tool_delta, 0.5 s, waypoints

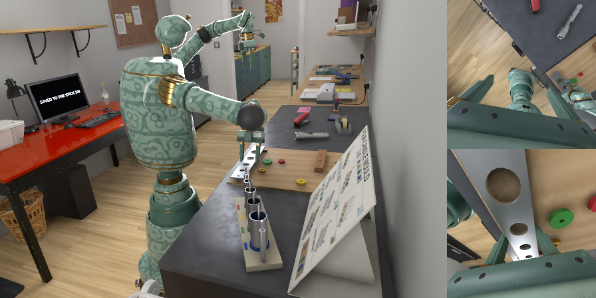R 64 539 1158, -15 92 -35, 93 0 -37, 56. L 109 201 1543, 0 100 0, 24 0 -97, 110. Base. Camera 569, -3 38 92, 100 8 0

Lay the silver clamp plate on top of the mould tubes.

R491500480500500500490 L500500500 B500500500
